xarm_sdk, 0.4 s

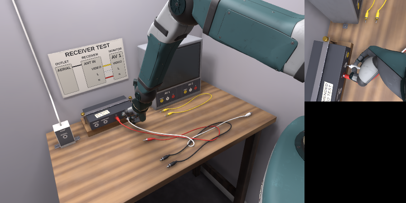R 720 -131 42, 83 29 -48, -25 -57 -78, 1, tips 17 35 106, 19 55 108, 7 45 63. Camera 151 368 568, 54 -66 -52, -80 -59 -8
arm.set_servo_cartesian([719.8, -131.0, 41.8, -121.4, -23.7, -57.2])
arm.set_gripper_position(6)
arm.move_thumb(16.9, 34.6, 106.0)
arm.move_index(18.7, 55.4, 108.2)
arm.move_middle(6.6, 45.0, 62.9)

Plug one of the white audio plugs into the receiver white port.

arm.set_servo_cartesian([710.6, -127.0, 42.0, -121.3, -23.8, -56.8])
arm.set_gripper_position(1)
arm.move_thumb(20.8, 51.6, 96.2)
arm.move_index(22.8, 38.3, 96.3)
arm.move_middle(6.6, 45.0, 63.1)
